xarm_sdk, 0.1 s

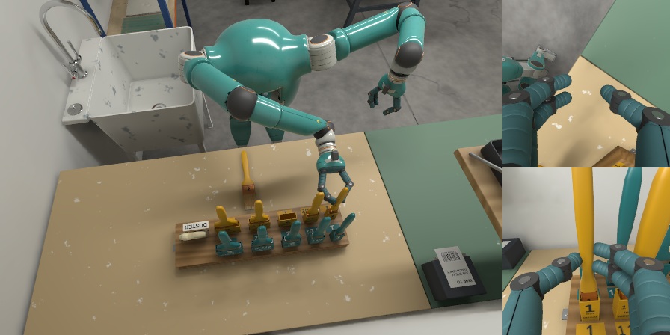R 609 174 189, 99 -3 -16, -2 -100 1, 10, tips 0 -13 144, 12 15 145, -12 14 145. L 278 425 178, -1 0 -100, 85 52 -1, 33, tips 0 26 145, 12 -25 147, -12 -25 147. Base. Camera 906 -91 1010, -48 2 -88, 12 99 -5
right.set_servo_cartesian([609.3, 174.0, 188.6, 176.7, -80.7, 1.9])
right.set_gripper_position(69)
right.move_thumb(0.0, -13.0, 143.6)
right.move_index(11.5, 14.9, 145.3)
right.move_middle(-11.5, 13.7, 145.4)
left.set_servo_cartesian([277.9, 425.2, 177.7, -179.6, -0.4, 121.3])
left.set_gripper_position(224)
left.move_thumb(0.0, 25.5, 145.2)
left.move_index(11.5, -24.9, 146.9)
left.move_middle(-11.5, -24.8, 146.5)
base.move(0.0, 0.0, 0.0)

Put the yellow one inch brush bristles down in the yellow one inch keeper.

right.set_servo_cartesian([609.3, 174.0, 179.6, 176.8, -80.8, 1.7])
right.set_gripper_position(0)
right.move_thumb(0.0, 4.8, 135.2)
right.move_index(11.5, -0.8, 139.1)
right.move_middle(-11.5, -0.4, 139.7)
left.set_servo_cartesian([277.8, 425.1, 177.6, -179.6, -0.4, 121.3])
left.set_gripper_position(223)
left.move_thumb(0.0, 25.8, 145.2)
left.move_index(11.5, -24.8, 147.0)
left.move_middle(-11.5, -24.9, 146.4)
base.move(0.2, 0.0, 0.0)
